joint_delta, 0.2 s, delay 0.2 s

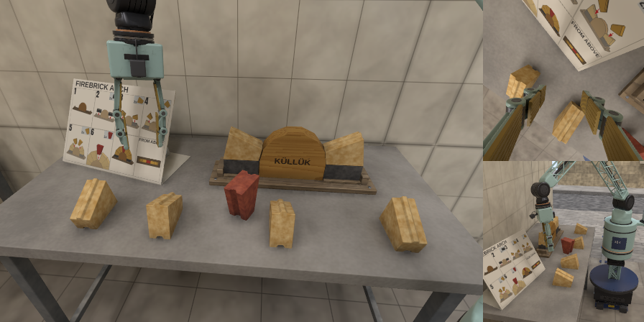R joints 36 42 84 10 56 20, 759 -462 187, 6 14 -99, -88 -47 -12, 72. Torso joints 20. Camera 432 149 514, 8 -84 -53, -100 -9 0

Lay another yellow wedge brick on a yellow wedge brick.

R446560417518547729500
